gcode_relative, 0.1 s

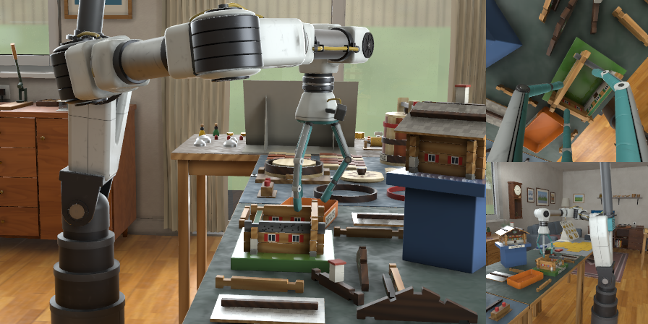R 493 -140 120, 0 0 -100, -100 3 0, 86, tips 0 -15 200, 59 34 206, -56 32 206. Base. Camera 432 -1606 425, -5 99 -16, 100 6 1

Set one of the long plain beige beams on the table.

G91 G1 X0.0 Y0.0 Z0.0 A0.0 B0.0 C0.0 S74.9
M100 (index) -1.6 -1.4 0.1
M100 (middle) 3.2 -0.8 0.0
